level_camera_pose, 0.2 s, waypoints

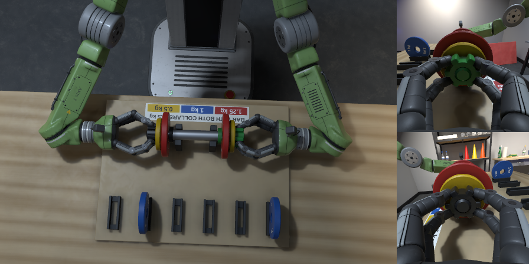R -129 1240 289, 100 0 -3, -3 7 -100, 28, tips 18 -23 145, 18 21 144, -18 24 145, -18 -21 145. L 114 1240 281, -100 0 3, 3 7 100, 28, tips 18 22 145, 18 -23 145, -18 -22 145, -18 23 145. Base. Camera 1327, 0 97 23, 100 0 0
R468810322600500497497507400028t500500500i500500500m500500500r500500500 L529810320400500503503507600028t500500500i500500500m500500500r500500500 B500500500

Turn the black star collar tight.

R468810322600501497497552415014t501525489i500467482m500462480r500536481 L529810320400500504504552585014t501477490i500534484m500534483r500464482
